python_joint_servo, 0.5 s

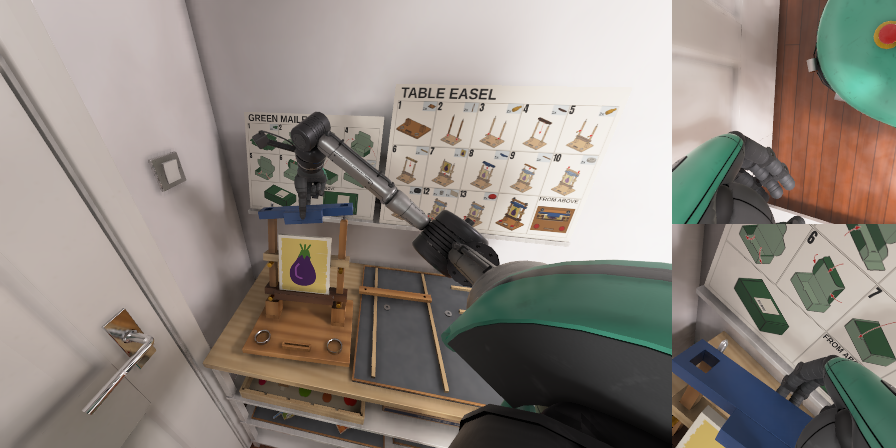R joints 63 43 -36 91 43 -103 58, 562 -296 1166, -8 17 -98, 82 -55 -16, 58, tips 13 8 124, 24 82 125, 6 80 125, -10 43 56, -22 42 51. L joints -12 9 5 32 -2 -25 -4, 4 360 482, -68 16 -72, -73 -9 67, 25, tips 15 -27 124, 21 -67 126, 4 -66 125, -12 -68 122, -27 -70 109. Torso joints 371. Base. Head -36 31. Camera 82 -52 1452, 68 -50 -53, -59 -81 1
right.servo_j([1.098, 0.757, -0.630, 1.590, 0.752, -1.806, 1.010])
right.gripper.move(0.058)
right.move_thumb(0.013, 0.008, 0.124)
right.move_index(0.024, 0.082, 0.125)
right.move_middle(0.006, 0.080, 0.125)
right.move_ring(-0.010, 0.043, 0.056)
right.move_little(-0.022, 0.042, 0.051)
left.servo_j([-0.204, 0.164, 0.094, 0.558, -0.029, -0.434, -0.071])
left.gripper.move(0.025)
left.move_thumb(0.015, -0.027, 0.124)
left.move_index(0.021, -0.067, 0.126)
left.move_middle(0.004, -0.066, 0.125)
left.move_ring(-0.012, -0.068, 0.122)
left.move_little(-0.027, -0.070, 0.109)
torso.move(0.371)
base.move(0.000, 0.000, 0.000)
head.move(-0.627, 0.542)

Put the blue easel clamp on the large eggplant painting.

right.servo_j([1.017, 0.778, -0.628, 1.632, 0.743, -1.751, 1.030])
right.gripper.move(0.043)
right.move_thumb(0.009, 0.030, 0.121)
right.move_index(0.024, 0.072, 0.124)
right.move_middle(0.006, 0.075, 0.124)
right.move_little(-0.021, 0.041, 0.051)
left.servo_j([-0.206, 0.163, 0.094, 0.565, -0.033, -0.439, -0.068])
left.move_thumb(0.015, -0.026, 0.124)
left.move_index(0.021, -0.067, 0.125)
head.move(-0.625, 0.542)
